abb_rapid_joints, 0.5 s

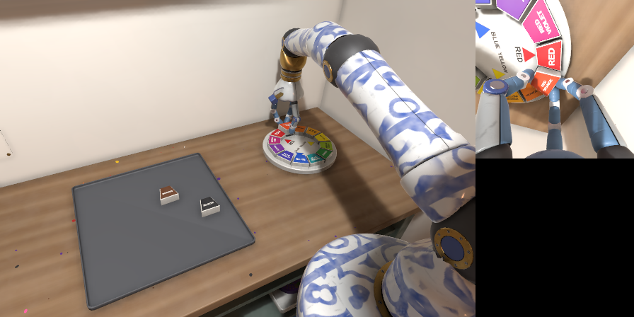R joints 8 70 -19 41 18 72 -16, 682 -157 846, -1 0 -100, 100 -8 -1, 27, tips 0 -44 148, 9 5 149, -9 5 148. Torso joints 524. Base. Camera -10 376 1385, 69 -36 -63, -45 -89 3
MoveAbsJ [7.7,69.5,-18.8,41.4,18.5,71.6,-16.3], vmax, fine, tool0;
g_MoveTo 27.5;
Set_thumb [0.0,-44.5,148.3];
Set_index [9.4,4.7,148.8];
Set_middle [-9.1,4.7,148.4];
Set_torso [524.3];
Set_base [0.0,0.0,0.0];

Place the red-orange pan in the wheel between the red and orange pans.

MoveAbsJ [7.7,70.5,-18.6,41.7,18.5,70.3,-16.4], vmax, fine, tool0;
g_MoveTo 12.6;
Set_thumb [0.0,-33.3,146.9];
Set_index [4.6,-3.5,145.1];
Set_middle [-4.6,-2.7,144.8];
Set_base [0.0,0.2,0.0];
